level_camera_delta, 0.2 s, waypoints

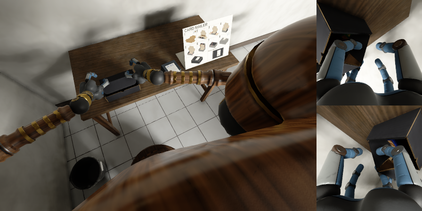R -168 727 598, -58 54 61, -78 -16 -60, 62, tips 0 -41 179, 41 0 179, 0 41 179, -41 0 179. L -391 726 498, -7 54 84, -97 16 -18, 62, tips 0 41 179, 42 -1 179, 0 -41 178, -41 0 179. Base. Camera 1682, 0 91 42, 100 0 0

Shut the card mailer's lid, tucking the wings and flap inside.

R500501500500500500501t500499500i500502500m501501500 L499502500500500500500i501497500m500500501r501500500 B500500500
